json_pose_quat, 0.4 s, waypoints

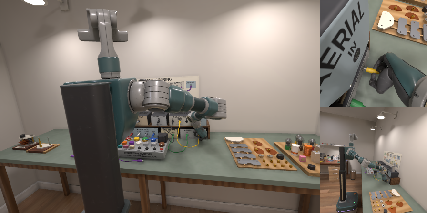R 646 -341 25, 42 33 -84, -8 -91 -40, 2, tips 17 35 105, 18 58 107, 6 46 62, -10 44 55, -22 42 50. Base. Camera -471 -290 529, 96 20 -21, 19 -98 -6
{"arm": {"position": [0.646, -0.341, 0.025], "rotation": [0.190, -0.957, 0.081, -0.205], "gripper": 0.002, "thumb": [0.017, 0.035, 0.105], "index": [0.018, 0.058, 0.107], "middle": [0.006, 0.046, 0.062], "ring": [-0.010, 0.044, 0.055], "little": [-0.022, 0.042, 0.050]}, "base": [0.000, 0.000, 0.000]}

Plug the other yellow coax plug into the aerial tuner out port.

{"arm": {"position": [0.644, -0.340, 0.025], "rotation": [0.190, -0.957, 0.080, -0.206], "gripper": 0.000, "thumb": [0.022, 0.059, 0.090], "index": [0.024, 0.034, 0.089], "little": [-0.022, 0.042, 0.051]}, "base": [0.000, 0.000, 0.001]}
